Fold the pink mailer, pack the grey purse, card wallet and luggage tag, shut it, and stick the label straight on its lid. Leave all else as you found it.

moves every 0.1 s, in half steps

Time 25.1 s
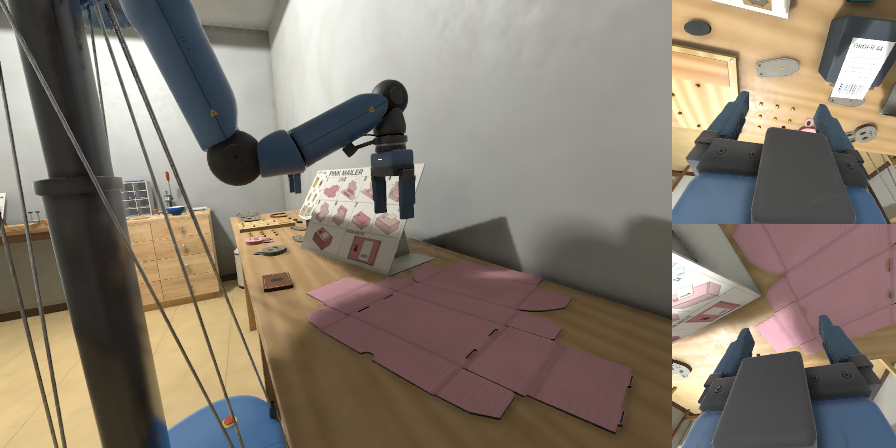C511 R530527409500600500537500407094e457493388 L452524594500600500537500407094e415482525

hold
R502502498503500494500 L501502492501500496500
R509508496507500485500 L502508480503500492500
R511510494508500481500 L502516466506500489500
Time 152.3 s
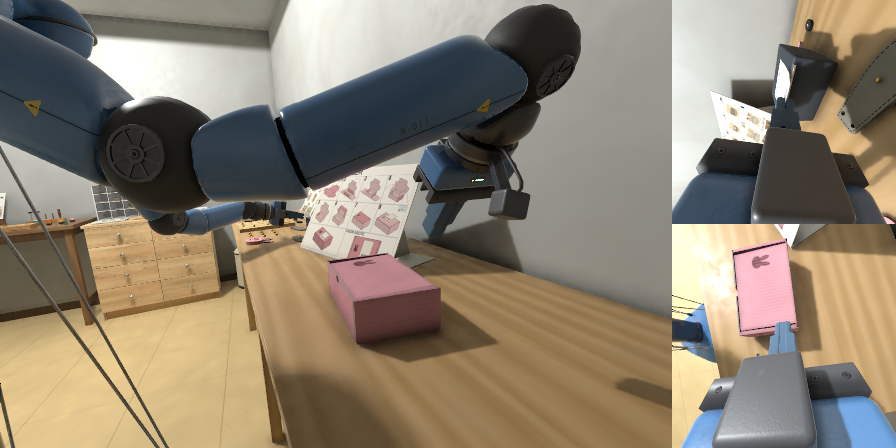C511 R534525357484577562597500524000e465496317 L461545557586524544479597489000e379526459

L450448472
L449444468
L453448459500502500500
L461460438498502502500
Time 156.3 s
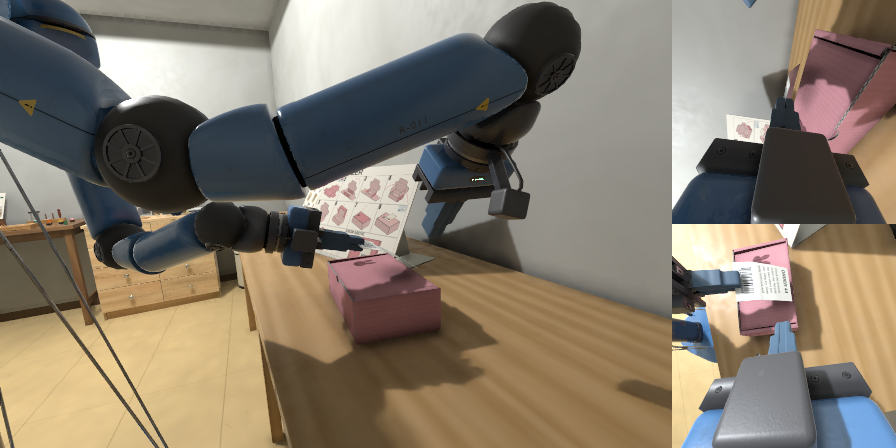C511 R534525356484576562597500524000e465496317 L510534379594525524475597495000e386533403

hold
hold
hold
R495508517498500500500 L498514500500504498500
R488520541496502499500 L496530499498506498500
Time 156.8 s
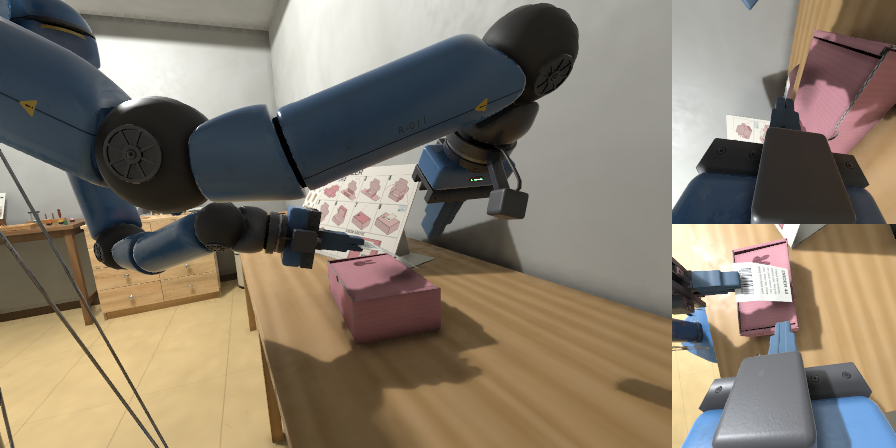C511 R533526358484577562597500524000e464496318 L510535379594525523476597495000e386533404

R482530564494502499500 L488538500
R479536580494502499500 L484536499
R478540583494504499500 L486536497
R479540582496504497500 L492532499
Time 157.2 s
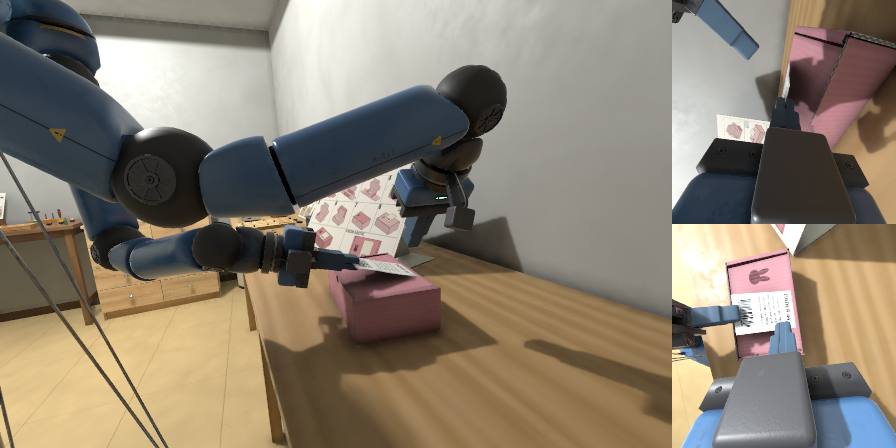C511 R529533374486580559597501522000e460501326 L507544379595524522476597494000e383534406

R482534566496502497500 L496518497
R487526546
R493528525498502500500
R497536508
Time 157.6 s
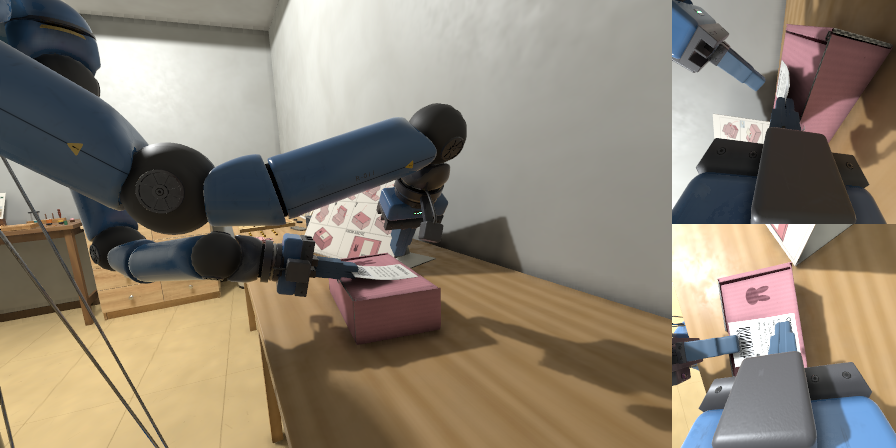C511 R527541385488581557598500521000e457503332 L507546378595524522476597495000e382535406

R496536499
R498532500
R498526500
R498520500 L500498500500500500516
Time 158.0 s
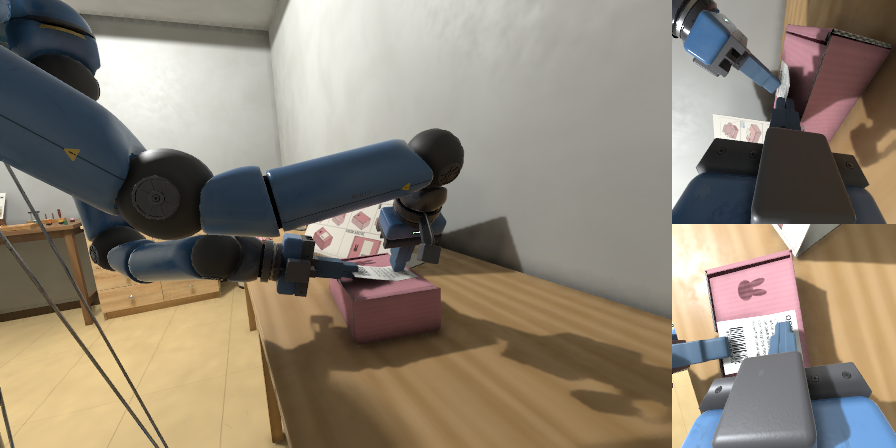C511 R526547385488581557598500521000e456505331 L507546378595524522476597495000e382535406

L498492500
L498488500
R500516500 L498492500
L500498500
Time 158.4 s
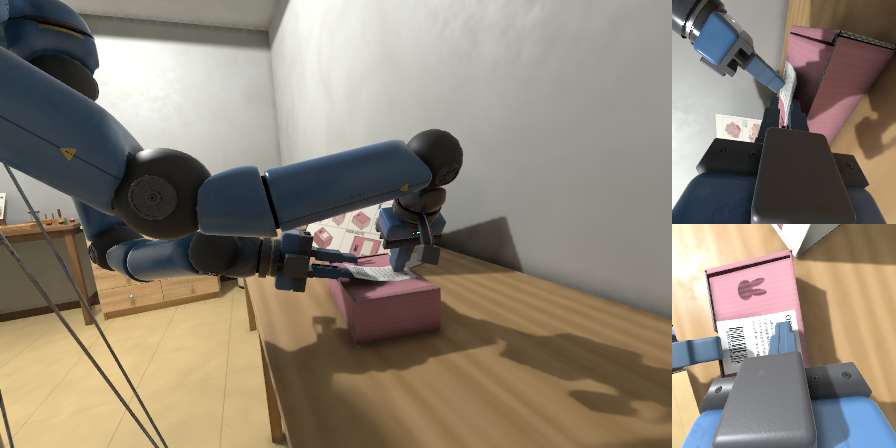C511 R526547385488581558598499521000e456505331 L506544378595524522476597495016e382535406

L488498498
L476494498
L472490507500500502500
L476488522499500504500
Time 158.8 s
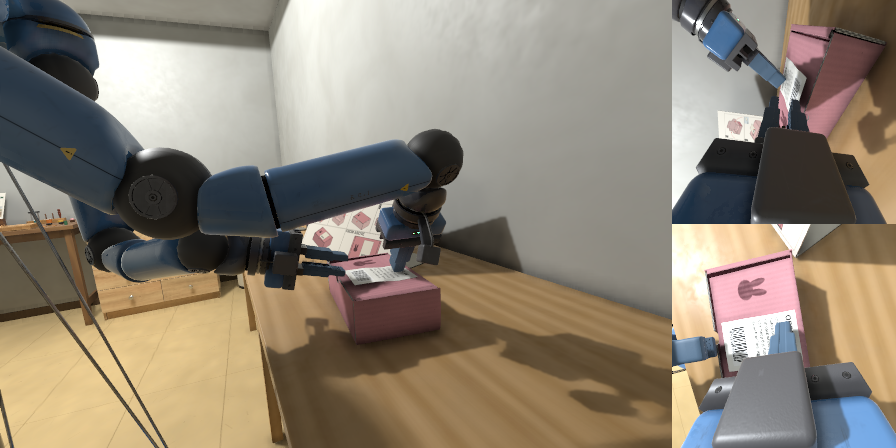C511 R526547385488581558598499521000e456505331 L501542378595525521476597494016e378536407

L484484552499500508500
R498514500498500502520 L492480578497500514500
R494500499 L494478588495500515500
R486484497500500502524 L493478590495500515500
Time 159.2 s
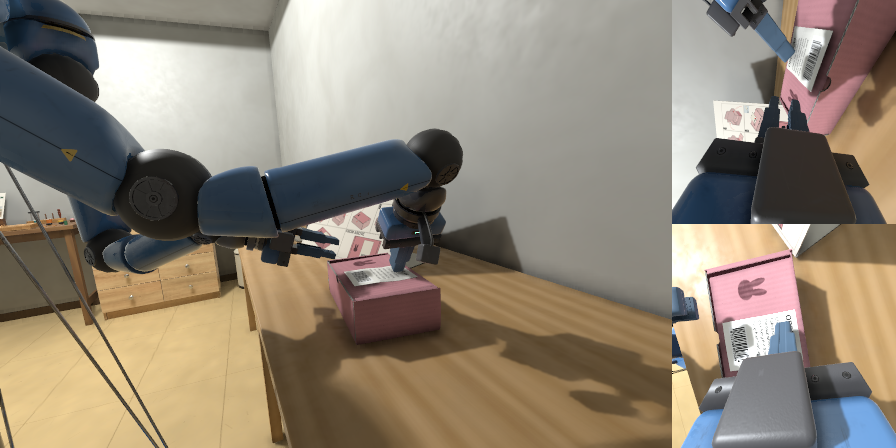C511 R526547385488581557598500521000e456505331 L498538391592532521469595493016e373537413

R469480494 L492476590497500514500
R451486489500500500513 L488474587497500514500
R441498487 L488474587497500514500
R445504488500498500500 L490476586497500514500
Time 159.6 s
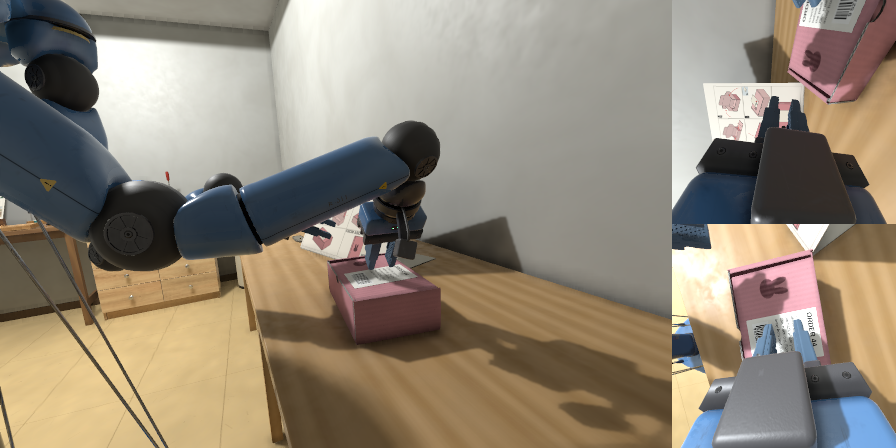C511 R516544383488581557598500520028e448514329 L496533413588544519457590490016e372537416

R467514494 L494482568498500512500
R488522498 L495486548499500508500
R498524500 L497494526499498504500
R498524500
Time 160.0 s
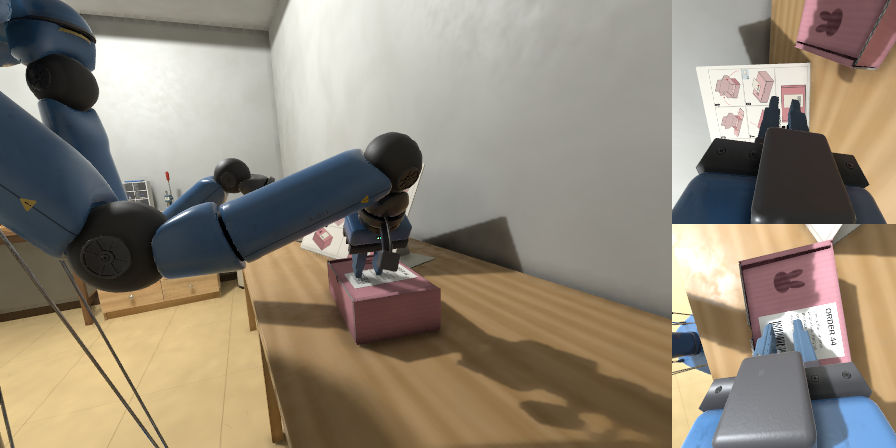C511 R512548382488581558598500521027e444517328 L495530424585550518452587489016e374537417

R498524500 L500500500
hold
hold
L506502501
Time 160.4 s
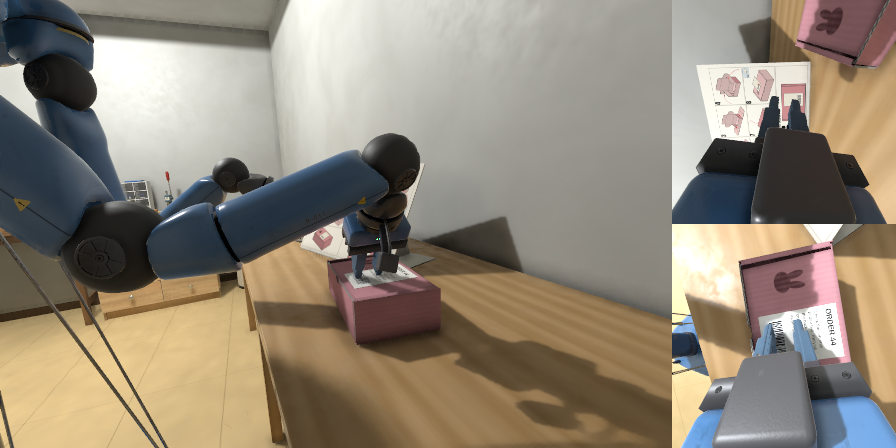C511 R512548382489580558598498521027e443518328 L494529424585549519452587489016e374537417

hold
L506502501
L508502501
L508502501
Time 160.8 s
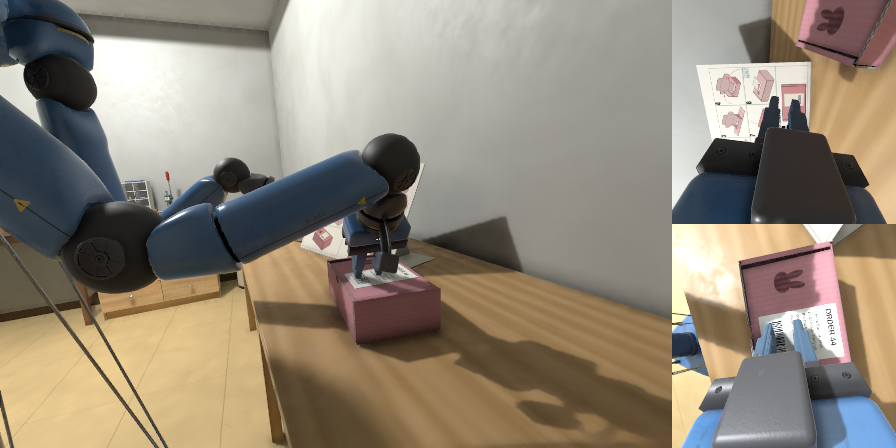C511 R512548382489580558598498521027e443518328 L495529424585549519452587489016e374537417

hold
hold
R501502492498500502500 L504502501500500502540
R504480480498500498503 L504502501500500502540
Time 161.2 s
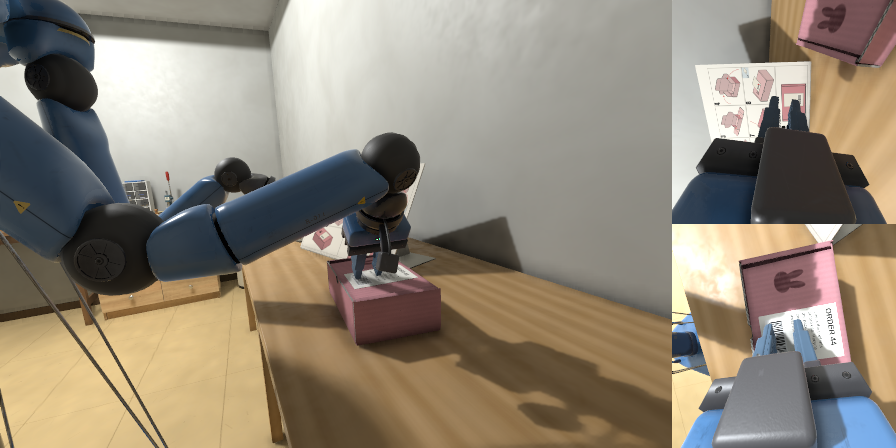C511 R512548381489581558598498521028e443518328 L495529424585550519451587489016e375537417

R508452467499500492500 L504500501500500500540
R507438450502500488514 L500498500500500500540
R507450428501500486500 L496498499500500500540
R510468412501500486514 L496500499500500500540
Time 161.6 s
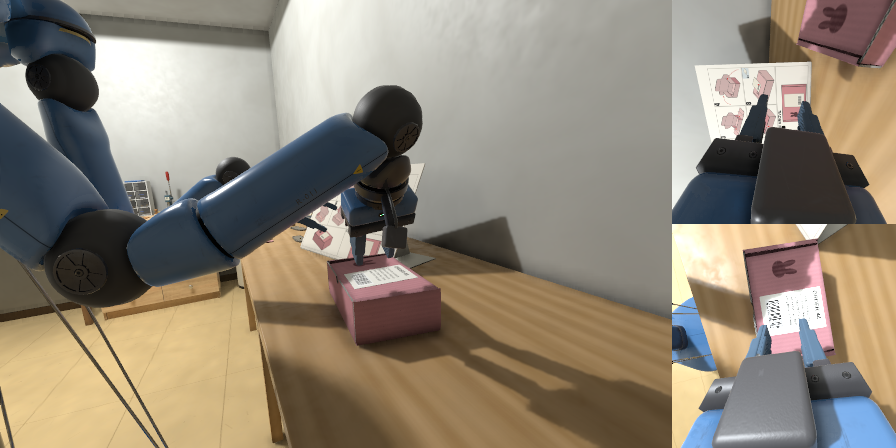C511 R514536368498581559597488521049e443519323 L495529425585550518451587489052e375537417

R513478407499500486500
R515482405497500483511
R513482407497500483500
R512482411495500483506
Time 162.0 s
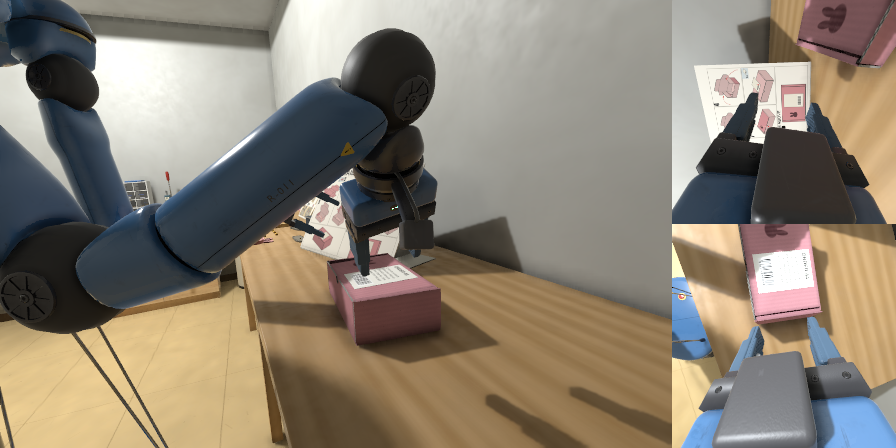C511 R517532349507581558595477521064e441521314 L496530424584550518451586489070e375537417

R510484427495500485500
R506488446496502487500
R503494472498500491500
hold
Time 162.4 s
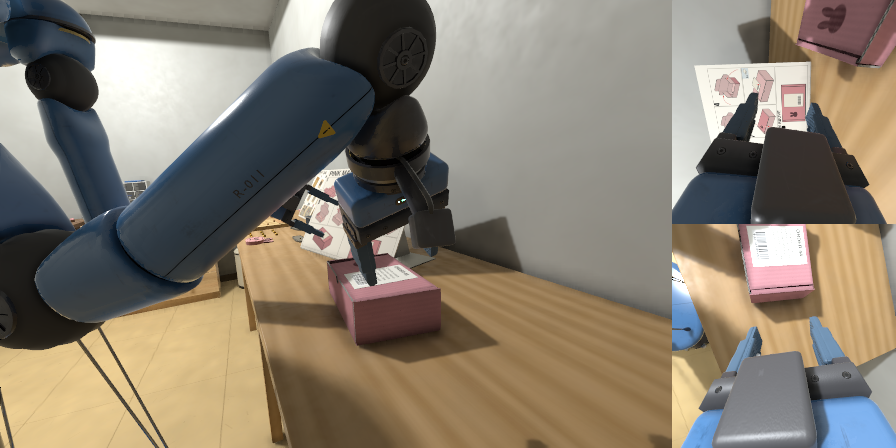C511 R518530337515582555592469522070e440521310 L495530424585550519451587489070e375537417

R502500500500500500500
hold
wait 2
L498498498
L496498497
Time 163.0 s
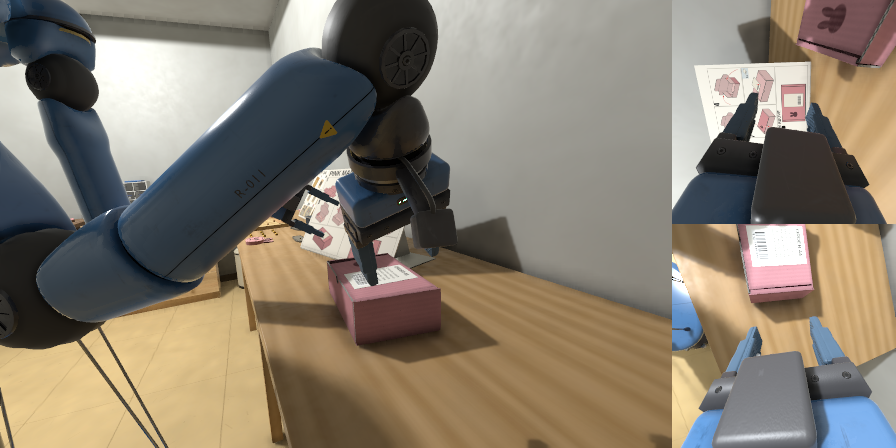C511 R518530337515582555593469522070e440521310 L495530424584550519451586489070e375537417

L496498499
hold
L498500500
hold
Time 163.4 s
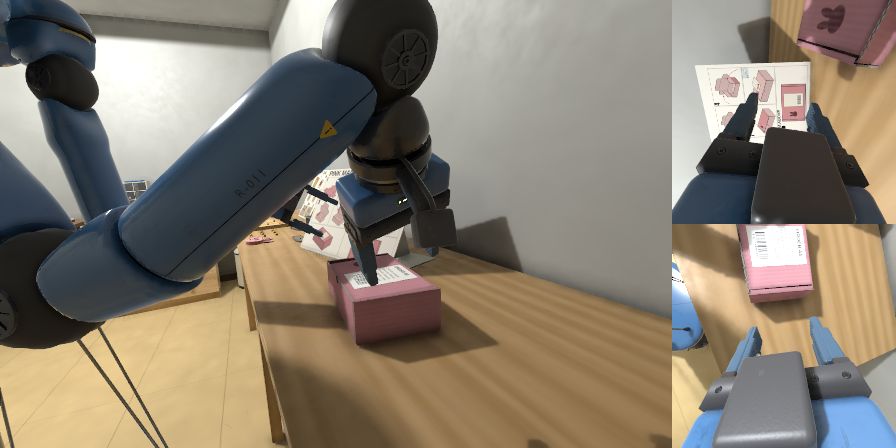C511 R519530337515582555593469522070e440521310 L495529424584550519451586489070e374537417

L500500500
hold
hold
hold
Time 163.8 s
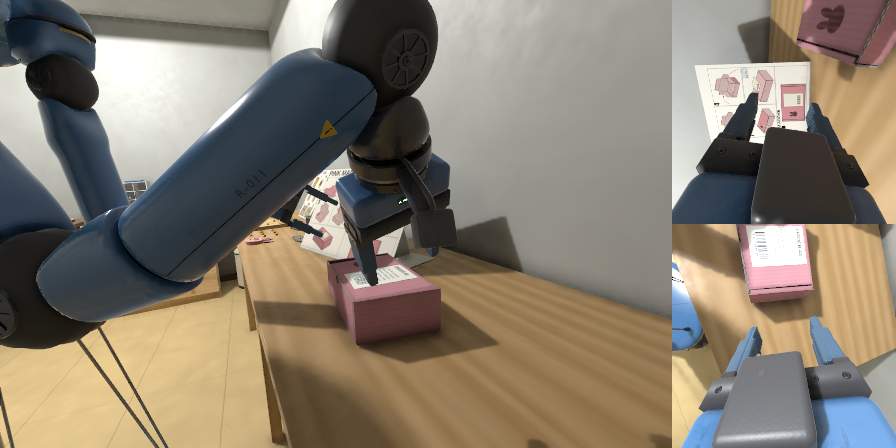C511 R519530337515582555593469522070e440521310 L495530424584550519451586489070e374537417

hold
hold
hold
hold
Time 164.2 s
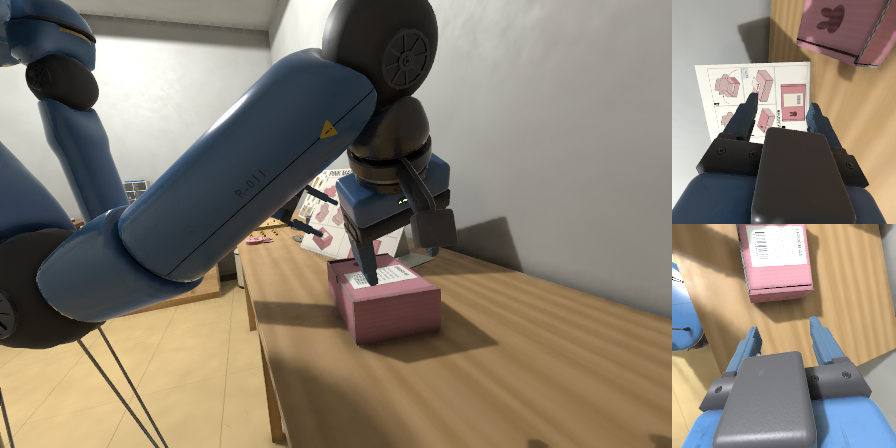C511 R519530337515582555593469522070e440521310 L495530424584550519451586489070e374537417

done
